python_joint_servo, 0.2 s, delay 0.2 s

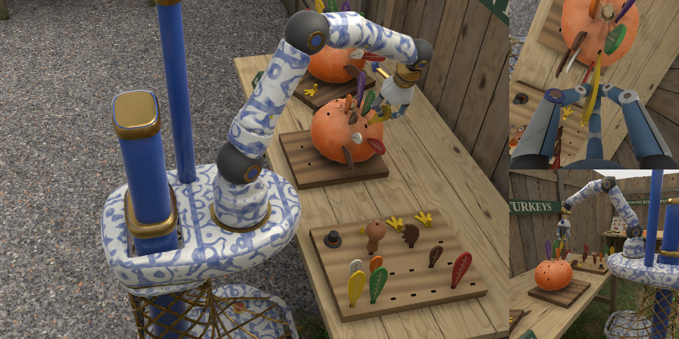R joints -23 25 -15 93 29 64 -2, 520 182 296, -3 33 -94, 100 -1 -3, 2, tips 0 -12 146, 7 3 145, -4 5 143. Torso joints 515. Base. Camera -123 -958 1230, 16 72 -68, 98 -22 0
arm.servo_j([-0.401, 0.434, -0.255, 1.618, 0.499, 1.120, -0.036])
arm.gripper.move(0.002)
arm.move_thumb(0.000, -0.012, 0.146)
arm.move_index(0.007, 0.003, 0.145)
arm.move_middle(-0.004, 0.005, 0.143)
torso.move(0.515)
base.move(0.000, 0.000, 0.000)

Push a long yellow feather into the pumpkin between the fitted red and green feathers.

arm.servo_j([-0.393, 0.432, -0.259, 1.626, 0.520, 1.117, -0.012])
arm.move_thumb(-0.001, 0.006, 0.135)
arm.move_index(0.000, -0.008, 0.139)
arm.move_middle(0.008, -0.010, 0.131)
